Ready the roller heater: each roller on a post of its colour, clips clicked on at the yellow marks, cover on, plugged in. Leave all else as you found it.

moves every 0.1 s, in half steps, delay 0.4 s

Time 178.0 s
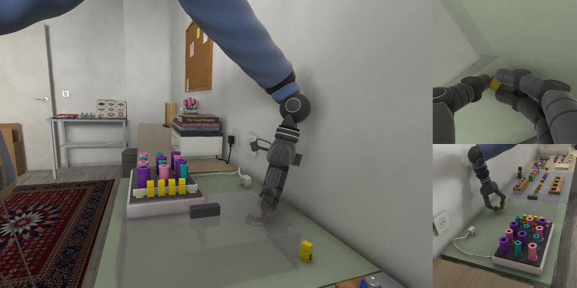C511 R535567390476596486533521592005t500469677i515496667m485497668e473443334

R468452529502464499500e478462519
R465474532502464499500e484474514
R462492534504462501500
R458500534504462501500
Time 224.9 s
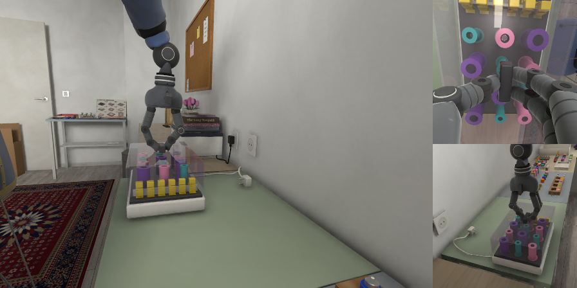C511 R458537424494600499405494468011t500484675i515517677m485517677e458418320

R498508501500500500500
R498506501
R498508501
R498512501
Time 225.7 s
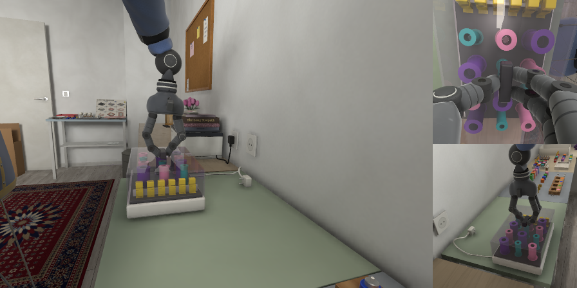C511 R459542424493600498405493469011t500484675i515517677m485517677e461421321

R498512499
R498498499
R498494499e496496499
Re496496499
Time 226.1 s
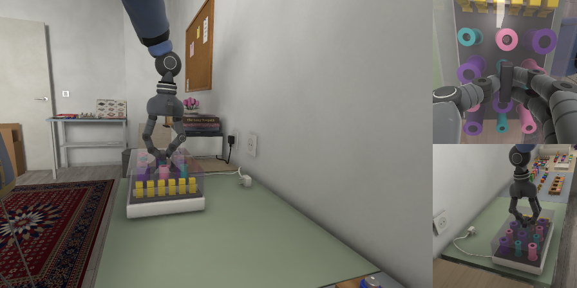C511 R459543424494600498405493469011t500484675i515517677m485517677e461422321

hold
hold
R498498499t500531483i500474489m500475489
R498500499t500511495i500491497m500491497
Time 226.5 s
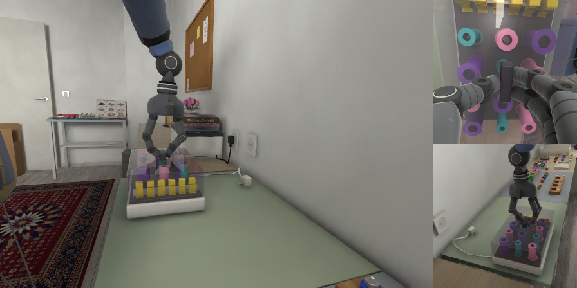C511 R459542424493600497405493469011t500484675i515517677m485517677e461421322

R498498499t500499500i500501500m500501500
R498494499t500498500i500502500m500502500
R498482499t500498500i500503500m500503500
R499464502500502500500t500497500i500503500m500503500
R509450506501516498500t500487500i500512500m500512500
R524450510501530498500t500484501i500514500m500514500e489486493
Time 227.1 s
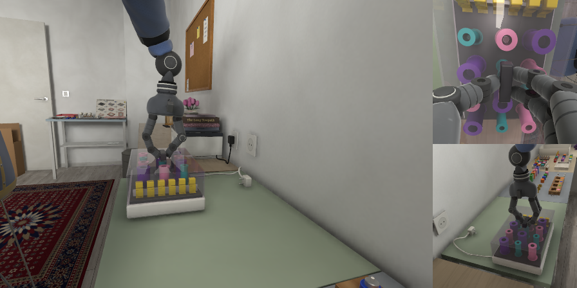C511 R459542424493600498405493469015t500482676i515519678m485519677e460421321

R549468517502542499500t500487501
R571490523503550497500
R584510526503552497500t500497500e523528516
R589518530503552497500e525532523
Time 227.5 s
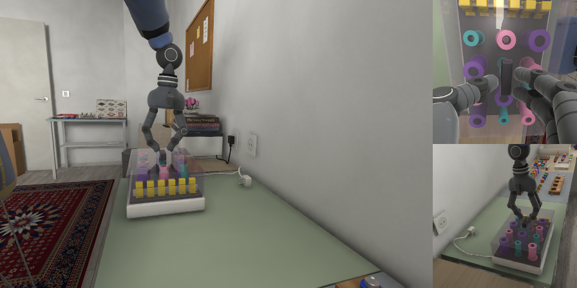C511 R461534424494600499403494477032t500473676i515527678m485527678e458417320

R589526532503550497500e526538526
R589530532505550497500
R591532530505550497500
R592536528505550497500
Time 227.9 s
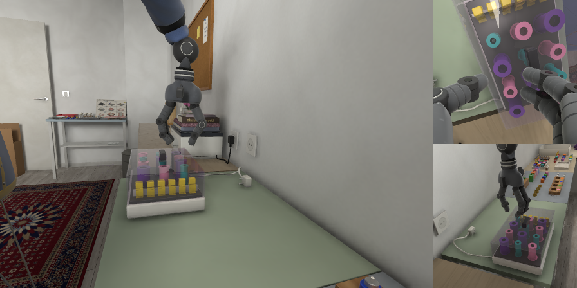C511 R475533429495600502401495509049t500464677i515535678m485535678e460421321

R589540530505548497500e527550532
R589542530504548499500e526552534
R587542529506550500500e527556532
R584544528506550500500
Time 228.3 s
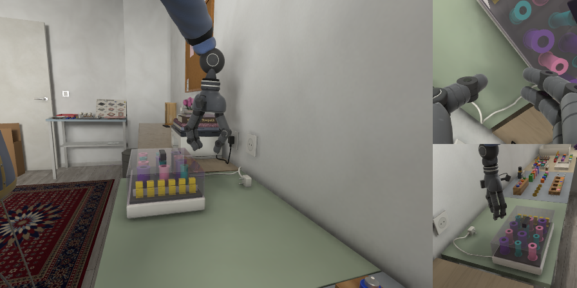C511 R498541436497600506414494550050t500463676i515535678m485535678e468433329

R576542526506548500500
R564538523506544500500
R545532516504538499500
R529526510504532499500
